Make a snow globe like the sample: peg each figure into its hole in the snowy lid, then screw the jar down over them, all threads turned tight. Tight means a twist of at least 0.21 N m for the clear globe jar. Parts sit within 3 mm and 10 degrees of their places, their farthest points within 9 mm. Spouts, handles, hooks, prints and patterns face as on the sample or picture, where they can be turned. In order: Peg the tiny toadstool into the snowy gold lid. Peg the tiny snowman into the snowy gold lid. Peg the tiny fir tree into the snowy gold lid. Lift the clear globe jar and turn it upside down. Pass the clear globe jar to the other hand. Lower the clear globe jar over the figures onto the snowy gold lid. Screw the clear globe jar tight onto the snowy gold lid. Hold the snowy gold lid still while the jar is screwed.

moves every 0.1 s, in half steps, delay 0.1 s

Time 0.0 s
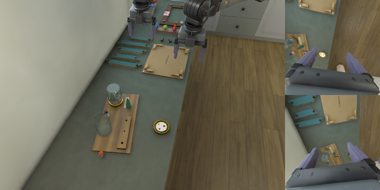C549 R493636458500600500596500472094e515589546 L541639420500600500596500472094e615590472

hold
B501501498
B502504493
B505508486
B508512479
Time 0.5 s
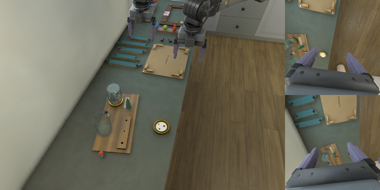C549 R493636459500600500595500470094e517589545 L540640420500600500595500470094e615590469

B511515472
B513519465
B515523458
B518526452
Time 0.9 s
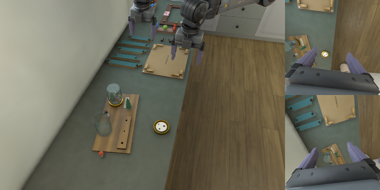C549 R494636460500600500592500460094e527589544 L537639416500600500592500460094e617590458

B521528447
B523531442
B524534437
B526536433
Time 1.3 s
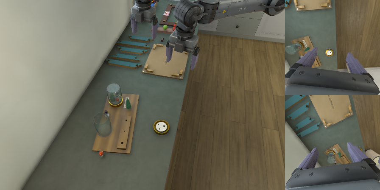C549 R496636461500600500583500445094e543589538 L530640411500600500583500445094e616590438

B528538429
B529540425
B530541422
B532542420
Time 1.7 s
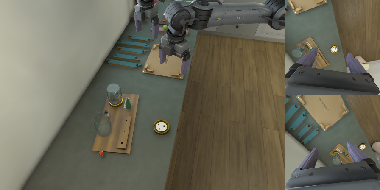C549 R499636463500600500569500427094e562589527 L521640406500600500569500427094e611590413

B533543418
B533544417
B533544417
B533544417
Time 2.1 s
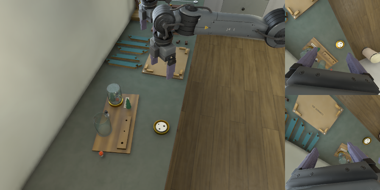C549 R502636464500600500548500412094e580589509 L509640403500600500548500412094e598590387

B533543418
B532542419
B531541421
B530541423
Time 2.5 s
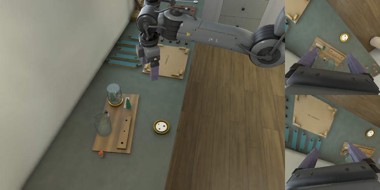C549 R506636464500600500525500403094e592589489 L497639403500600500525500403094e579590366

B529539426
B527537430
B525535435
B524533439
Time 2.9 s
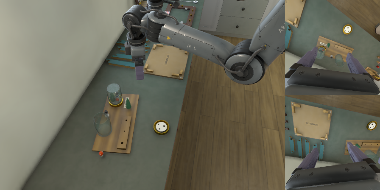C549 R509636463500600500504500400094e598589469 L487639405500600500503500400094e559590351

B522530444
B519527449
B517524456
B514521462
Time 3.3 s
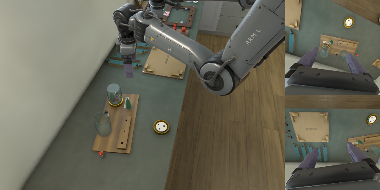C549 R511636462500600500488500401094e600589454 L480640408500600500488500401094e543590344

B512517468
B509513474
B507510482
B504506489
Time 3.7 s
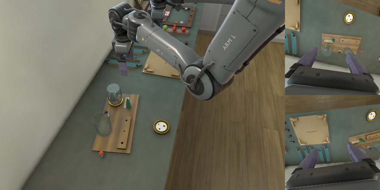C549 R511636461500600500480500402094e600589446 L477639411500600500480500402094e534590341

hold
hold
hold
hold
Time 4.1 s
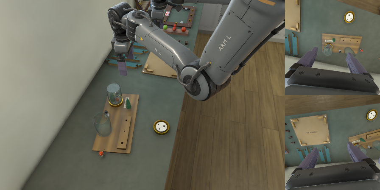C549 R512636461500600500479500402094e600589446 L477639411500600500479500402094e533590341

hold
R500510500e500510500 L500510500e500510500
R500524500e500524500 L500524500e500524500
R500540500e500536500 L502540499e500536500
R500550500e501540497 L500550500e503540501
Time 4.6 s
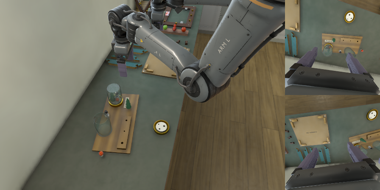C549 R512639461500600500479500402094e600594446 L477643411500600500479500402094e534595341

R500548500e501540497 L500548500e501542502
R500542500e502540499 L500542500e500540500
R500538500e500540500 L500538500e500540500
R500538500e500540500 L500538500e500540500
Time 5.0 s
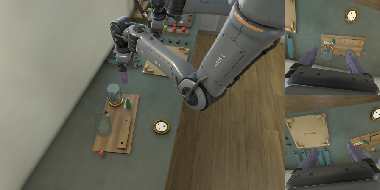C549 R512650461500600500479500402094e600602445 L477654411500600500479500402094e534604341

R500536500e501540502 L500536500e500540500
R500526500e500540504 L500526500e497540499
hold
R500502500
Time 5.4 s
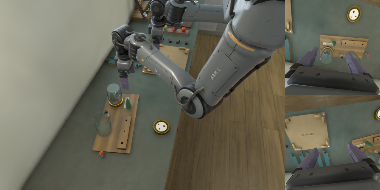C549 R512657461500600500479500402094e600610446 L477660411500600500479500402094e533611341

hold
hold
hold
R500500500 L494502487500502500460
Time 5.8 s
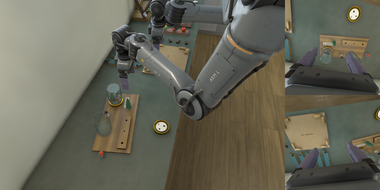C549 R512656461500600500479500402094e600610446 L477660411500600500479500402094e533611341

L486502471500504500460
L475500445500508500460
L465500425500512500460
L460500414500514500460
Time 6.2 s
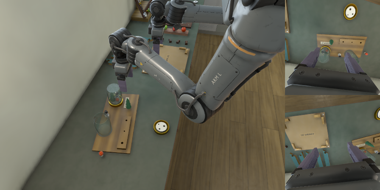C549 R512656461500600500479500402094e600610446 L473660402500600500474500403067e535612336

L460502414500512500500
L458500415500512500500
L460500414498514501500
L460500414498514501500
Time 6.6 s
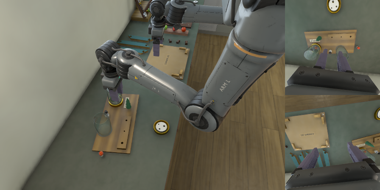C549 R512656461500600500479500402094e600610446 L464660383500600501465501406034e538613331

L460502414500514500500
L460508417500512500500
L462518420498512501500
L463534422498512501500
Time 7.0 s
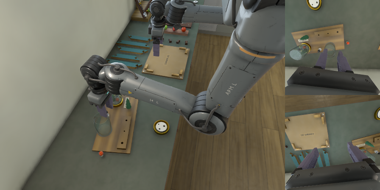C549 R512656461500600500479500402094e600610446 L455661365500600500456500410034e538613330

L465550425500512500500
L471562435500510500500
L477572448498508501500
L484582467
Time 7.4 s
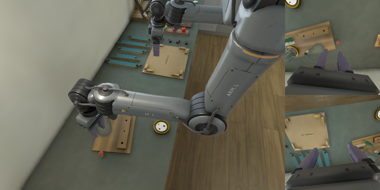C549 R512656461500600500479500402094e600610446 L448673350500600500448500415034e535613328

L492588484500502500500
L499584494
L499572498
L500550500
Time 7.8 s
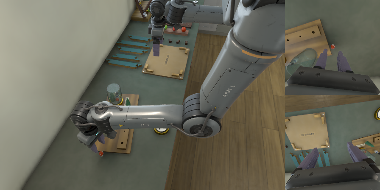C549 R512656461500600500479500402094e600610446 L446692346501600500447500415034e531612327

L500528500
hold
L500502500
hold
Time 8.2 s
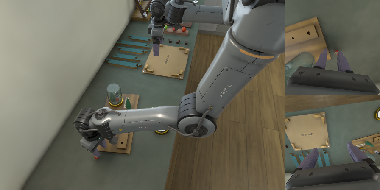C549 R512656461500600500479500402094e600610446 L446697346500600500447500415034e529612327

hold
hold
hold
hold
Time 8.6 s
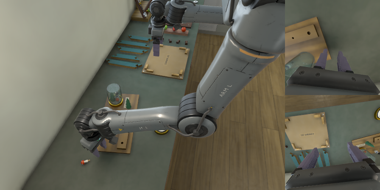C549 R512656461500600500479500402094e600610446 L447697346500600500447500415034e530612327

B501499500
B508493503
B520485507
B531477510
B540470513
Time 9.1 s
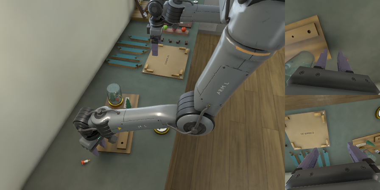C549 R506657466500600500481500402094e593610454 L443697349500600500448500415034e524612334

B545466514
B546466515
B542469514
B535474512
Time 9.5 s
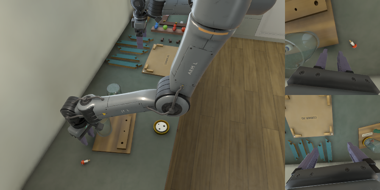C549 R486656481500600500485500401094e573610473 L428697363500600500452500413034e510612350

B526481508
B514489504
hold
hold
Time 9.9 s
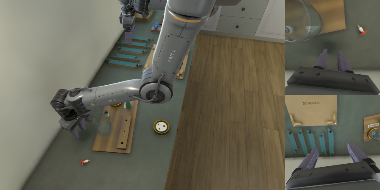C549 R476656489500600500487500401094e566610480 L420697369500600500453500412034e505612356

hold
hold
hold
hold
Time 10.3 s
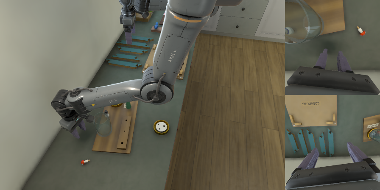C549 R477656488500600500487500401094e566610479 L421697368500600500453500412034e505612356

hold
hold
L501500494501494497503
L503500486500488496500
L507500477499480491500
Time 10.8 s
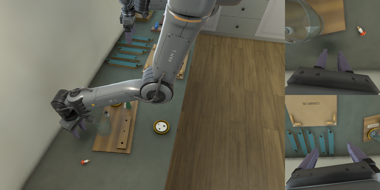C549 R477656488500600500487500401094e566610479 L421697367502600500456501410034e505612356

L510500468501472487500
L509500461501466487500
L508500460499464487500
L509500461499464487500
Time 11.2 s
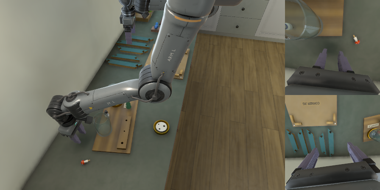C549 R477656488500600500487500401094e566610479 L423697360510599502477504403037e502611357

L511500460499464487500
L512500459499464487500
L509500459499464487500
L509500459499464487500
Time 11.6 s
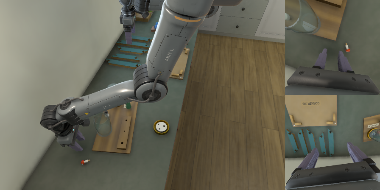C549 R477656488500600500487500401094e566610479 L425697351519598505505504400037e498610356

L508500460499464487500
L509502461499464487500
L507504462498468489500
L505510471499476491500
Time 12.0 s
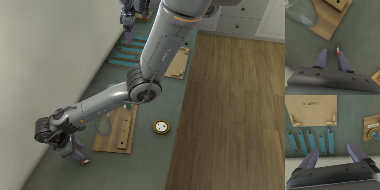C549 R477656488500600500487500401094e566610479 L427698342527596511532502405037e493608354

L504514481499484494500
L502510492499492498500
L501504497500496500500
hold
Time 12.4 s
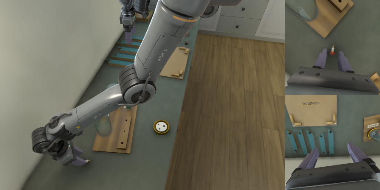C549 R477656488500600500487500401094e566610479 L428700339529595514542500409037e490607352

hold
hold
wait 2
L500504500
L499510498
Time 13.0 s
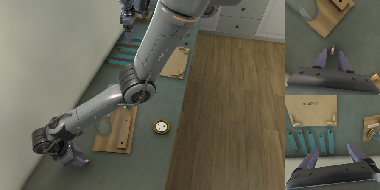C549 R477656488500600500487500401094e566610479 L428700339529595514543500410037e490607352

L499518498500502500500
L499524498
L500528500
L500528500
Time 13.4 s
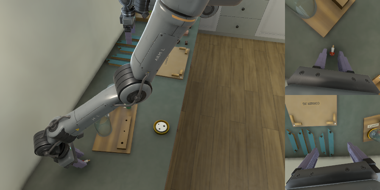C549 R477656488500600500487500401094e566610479 L428705339529595513542500409037e486605351

L500522500
L500512500
L500506500
hold
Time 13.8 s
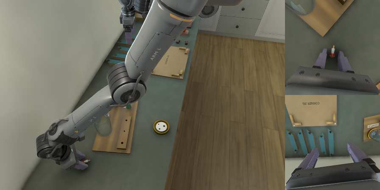C549 R477656488500600500487500401094e566610479 L428709339529595513542500409037e483603350

hold
L500500500500500500478
hold
hold
hold
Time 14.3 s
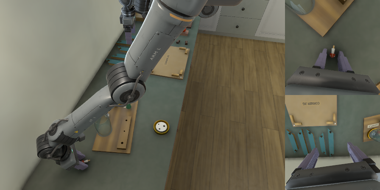C549 R477656488500600500487500401094e566610479 L428709339529595513542500409029e482603350

hold
hold
L500496500
L500486500
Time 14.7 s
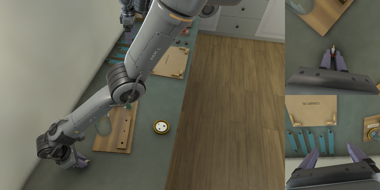C549 R477656488500600500487500401094e566610479 L428708338529595513542500409017e483603350

L501474502
L507458503498504504500
L518448505494508509500
L534458512489512516500
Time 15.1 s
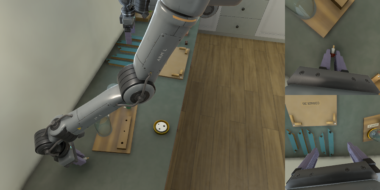C549 R477656488500600500487500401094e566610479 L429700339526596510539499408017e495609353

L544470517486518523500
L551478525485522526500
L554482525485524526500
L556482526485524526500
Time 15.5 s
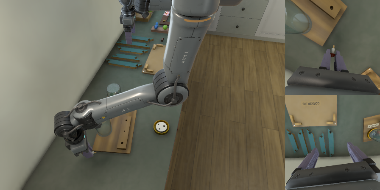C549 R477656488500600500487500401094e566610479 L440694344508600497525495403017e521614354

L559482527488526526500
L561484530490528525500
L562486532491528527500
L565486535494528528500
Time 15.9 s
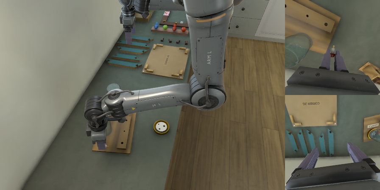C549 R477656488500600500487500401094e566610479 L453690350487599489507490401017e546610347

L567488536497528525500
L568490537499528524500
L568490540502530525500
L568492540506530525500
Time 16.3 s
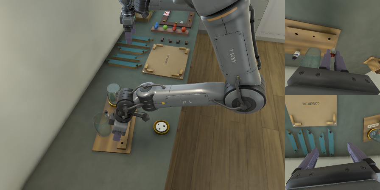C549 R477656488500600500487500401094e566610479 L468687358466594493487488402017e566601338

L567496538508528524500
L565498540510528524500
L564500538512528523500
L562500539515528524500
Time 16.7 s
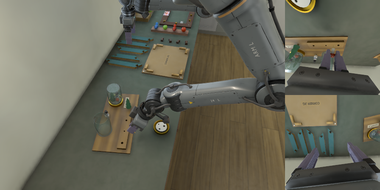C549 R477656488500600500487500401094e566610479 L482687367450586509468491406017e578589331

L559502538515528524500
L557502538517526523500
L556502536519526523500
L553504535522524524500
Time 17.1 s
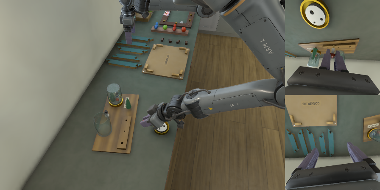C549 R477656488500600500487500401094e566610479 L495687375440574530451495413017e581582323

L552504534521524522500
L548506531521522522500
L543512527520518521500
L531522519517514515500
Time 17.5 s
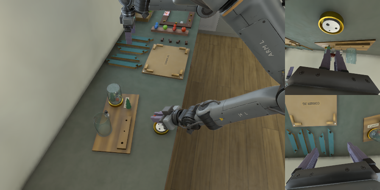C549 R477656488500600500487500401094e566610479 L506689382436557551438499422017e579582319

L519528512511508510500
L506520506505504504500
L502510503501502502500
hold
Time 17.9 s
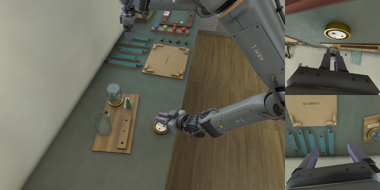C549 R477656488500600500487500401094e566610480 L509693384435551556435500424017e576586320

hold
hold
L500500500
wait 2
L500508500
L500516500
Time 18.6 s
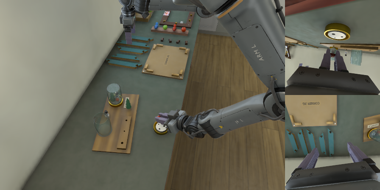C549 R477656488500600500487500401094e566610479 L509693384435551556435500424017e575587321

L498524501
L500530500
L500526500
L501518502
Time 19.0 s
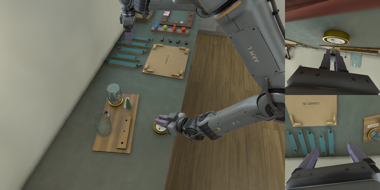C549 R477656488500600500487500401094e566610480 L509699383435551556435500424017e573590323

L501510502
L500506500
hold
hold
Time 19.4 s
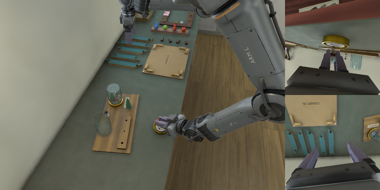C549 R477656488500600500487500401094e566610479 L508700384435551556435500424017e572591324

L502504499499500498491
L502504499499500498491
L502504499499500498491
hold
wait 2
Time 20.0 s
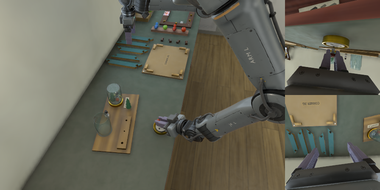C549 R477656488500600500487500401094e566610479 L508700384435551556435500424016e572591324

hold
L502508499
L502512499
L502518499
L502522499
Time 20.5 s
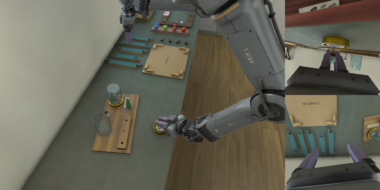C549 R477656488500600500487500401094e566610479 L508701384435550557435500424016e571592325

L502522499
hold
hold
L503518498
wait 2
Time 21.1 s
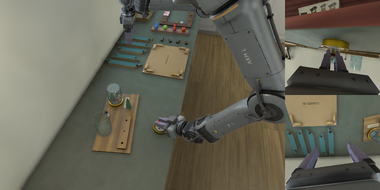C549 R477657488500600500487500401094e566610479 L508702384434549557435500424016e571593325

hold
L503510498
L503504498495500496518
L503502498
L501502497498500497500
hold
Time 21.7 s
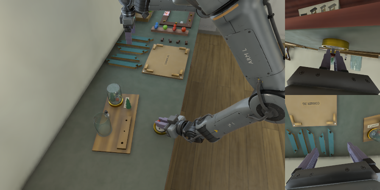C549 R477656488500600500487500401094e566610480 L509702384435551556435500424023e571592325

hold
hold
L500498500
L498486501
